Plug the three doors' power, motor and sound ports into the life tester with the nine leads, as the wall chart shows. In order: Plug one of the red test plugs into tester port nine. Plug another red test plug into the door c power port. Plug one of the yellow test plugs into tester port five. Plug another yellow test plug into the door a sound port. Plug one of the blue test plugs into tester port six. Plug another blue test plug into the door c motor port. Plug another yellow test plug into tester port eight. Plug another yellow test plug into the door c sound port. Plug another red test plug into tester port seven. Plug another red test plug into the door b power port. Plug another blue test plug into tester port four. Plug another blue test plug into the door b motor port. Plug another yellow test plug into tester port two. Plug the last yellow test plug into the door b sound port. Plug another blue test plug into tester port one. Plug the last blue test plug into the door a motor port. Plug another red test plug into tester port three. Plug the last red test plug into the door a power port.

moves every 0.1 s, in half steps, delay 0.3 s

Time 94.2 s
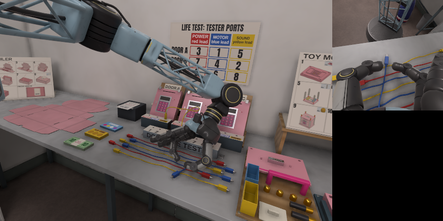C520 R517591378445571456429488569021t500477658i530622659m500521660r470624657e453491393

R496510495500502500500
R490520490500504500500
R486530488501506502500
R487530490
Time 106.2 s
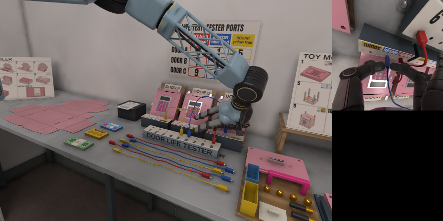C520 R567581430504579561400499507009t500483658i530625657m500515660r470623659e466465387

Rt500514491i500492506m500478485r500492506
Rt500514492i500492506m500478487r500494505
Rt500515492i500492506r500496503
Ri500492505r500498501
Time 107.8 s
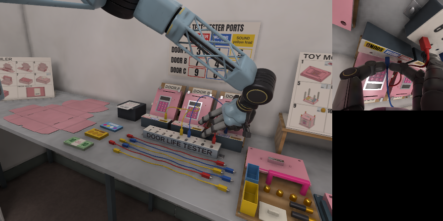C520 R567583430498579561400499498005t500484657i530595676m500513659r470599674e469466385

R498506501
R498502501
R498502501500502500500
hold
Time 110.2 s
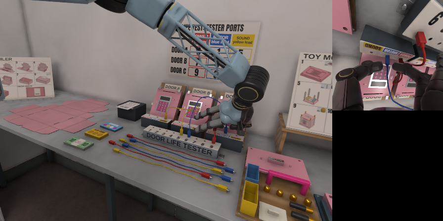C520 R568579428503580560400499507021t500477658i530624657m500521660r470624657e466463386

R514484492462498503500
R515488494461500505500e493530508
R514488495461500505500e498538507
R514486495462500503500
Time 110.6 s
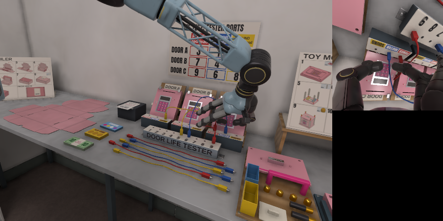C520 R569574425501590543400498506020t500477658i530624657m500521660r470624657e464462387

R512470496471500502500
R509458496478500501500
R503456498
R500468500496500501500
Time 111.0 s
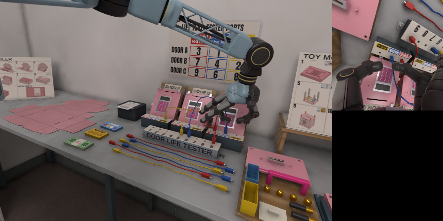C520 R572570424499598519400497507020t500477658i530624657m500520660r470624657e465468388

R502482499
R502492499
hold
hold
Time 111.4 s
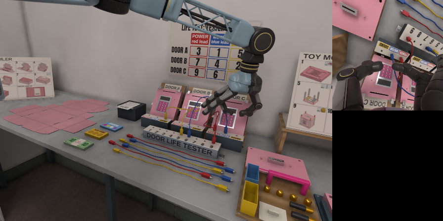C520 R573563423498599513400497507020t500477658i530624657m500520660r470624657e465466388

R489500498498504501500
R478502497496510501500
R461504495491520502500
R448508491488526504500
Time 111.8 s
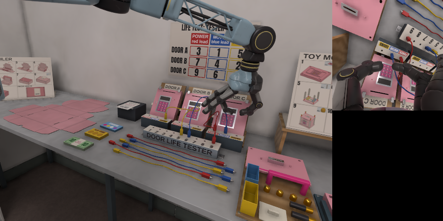C520 R572563423498599513400497508020t500477658i530624657m500520660r470624657e464466388

R439510489486532505500
R434508490485534506500
R434508490483534508500
R436508488484534509500e455514514
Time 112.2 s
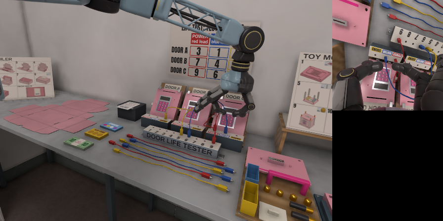C520 R562564421498600506404496527020t500477658i530624657m500520660r470624657e454466392

R436510488486534511500
R434510490486534511500
R436512488486534511500
R436512488487534512500
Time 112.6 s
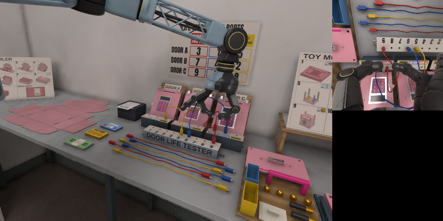C520 R548566419492600497414495551020t500477658i530624657m500520660r470624657e444468395

R436512488488534514500
R436512488491534514500
R435514487491534514500
R435514487492534516500
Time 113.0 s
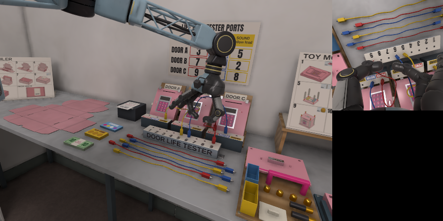C520 R534568416483598491431494572020t500477658i530624657m500520660r470624657e437468397

R436514486492534516500e482504503
R438516487495534516500
R435516487495534516500
R435514487496534518500
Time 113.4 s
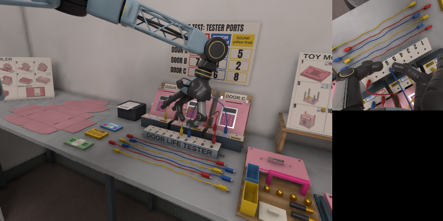C520 R519571414471595492452493588020t500477658i530624657m500520660r470624657e432468397

R436514486496532518500
R436516486498534517500
R434516485500534517500e483490500
R434514485500534517500e483490500
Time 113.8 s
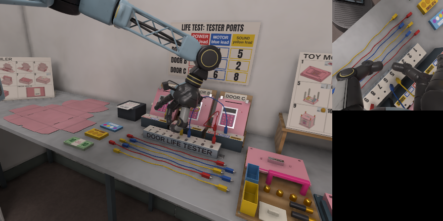C520 R505575411459591498477491597020t500477658i530624657m500520660r470624657e428466398

R435516484500534517500e484486499
R435516484503534518500e489486498
R434516485505534516500
R434516485505534516500
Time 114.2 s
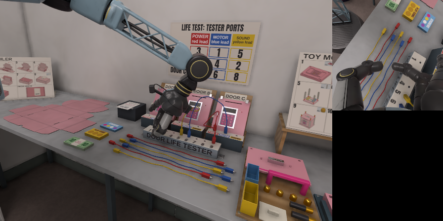C520 R491578408449586511504490599020t500477658i530624657m500520660r470624657e424463398

R434518482505534516500
R434520482506532515500e489490498
R437530483508532514500e493502500
R442538486507528512500e498508501
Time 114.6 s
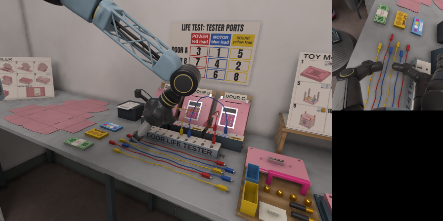C520 R476582406445579528531488594020t500477658i530624657m500520660r470624657e421459397

R457536490504522509500e506512501
R472528493505514506500e504512502
R486516495
hold
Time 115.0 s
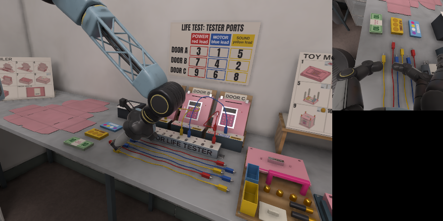C520 R465588403445572542549487586020t500477658i530624657m500520660r470624657e420459397

R499500498500500500500
hold
hold
hold
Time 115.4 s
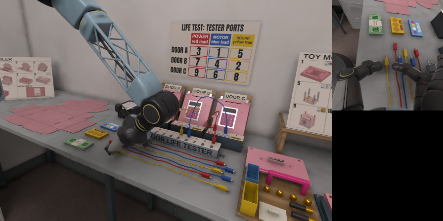C520 R462591403446571546553486584020t500477658i530624657m500520660r470624657e421461398

R495510504
R490522507499500498500
R488530511
R488532511499500498500e488524504
R492526506
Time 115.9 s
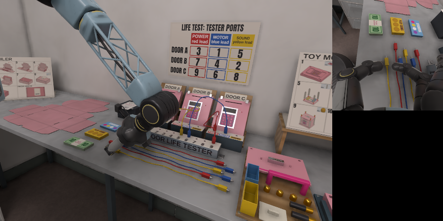C520 R461593403446571546553487584020t500477658i530624657m500520660r470624657e420462398

R497516502
hold
hold
hold
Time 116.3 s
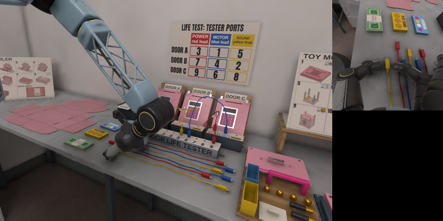C520 R460599405446572545553487584020t500477658i530624657m500520660r470624657e419466398

R502502499t500501500m500498500
R504502499501500502500t500504500m500495500
Rt500504500m500495500
Rt500504500m500495500
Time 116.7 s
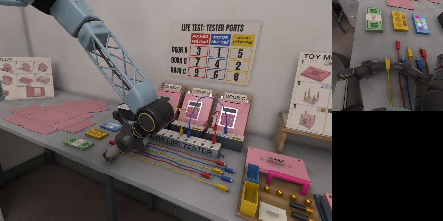C520 R460599405447572545553487584019t500477658i530624657m500520660r470624656e419466398

Rt500503500m500495500
Rt500503500m500495500
Rt500500501m500500499
R500498500t500505498i500499501m500491495r500499502
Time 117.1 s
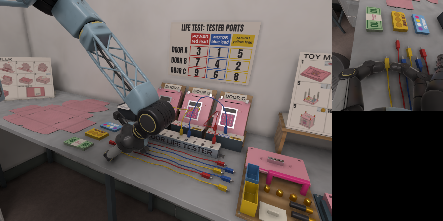C520 R460599405446571545553487584009t500481658i530624657m500514660r470625656e420467398

R499486498t500511494i500497503m500481489r500497503
R498472497t500515491i500494505m500475484r500493506
R498466494t500512493i500492506m500481489r500490508e490476497
R498468494t500508495i500492506m500487493r500489508e490478497
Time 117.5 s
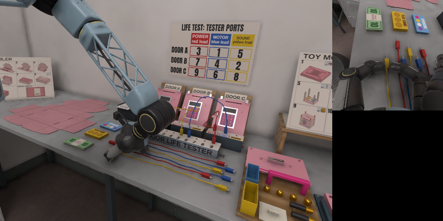C520 R460598405446571545553487584005t500483658i530623658m500511659r470625657e420466398

R498480497t500506496i500492506m500490494
R500492500i500492505r500498501
Ri500492505
Ri500492505
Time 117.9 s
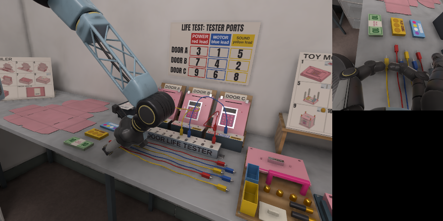C520 R459592404446571545553487584005t500483658i530614665m500511659r470606672e418461398

hold
Ri500493504e519484495
Ri500493504e538464491
Rt500507496i500494504m500489494e546456488
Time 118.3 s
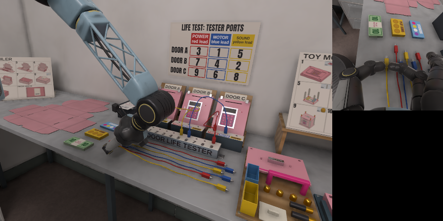C520 R460592404446571545553487584005t500482658i530605671m500511659r470602674e418461398

Rt500509495i500494503m500486492e549456485
Rt500508495i500495503m500487492r500505497e548458484
Rt500509495m500486492e545460483
Rt500510494i500499501m500484490e547462482
